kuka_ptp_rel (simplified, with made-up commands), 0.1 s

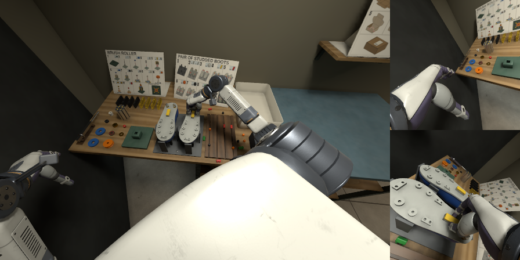R joints 8 43 5 100 70 -78 -39, 504 -359 133, 4 5 -100, 71 70 6, 5, tips 16 33 124, 16 60 125, 7 45 63, -10 43 56, -22 42 51. L joints 19 18 -10 135 12 -102 28, 497 197 253, 18 -9 -98, -98 -8 -18, 96, tips 15 12 123, 21 -106 124, 4 -106 125, -13 -107 122, -28 -104 102. Torso joints 819. Base. Head -40 54. Camera 106 -46 672, 45 -37 -81, -64 -77 0

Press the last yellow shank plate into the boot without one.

R: PTP_REL {A1 -0.12, A2 -0.07, A3 -0.01, A4 -0.09, A5 -0.05, A6 0.15, A7 -0.16}
R: GRIP(0.0)
R: SET_thumb({thumb_x 1.2, thumb_y 9.8, thumb_z -5.5})
R: SET_index({index_x 2.0, index_y -8.8, index_z -5.6})
R: SET_little({little_x 0.7, little_y 0.0, little_z 1.1})
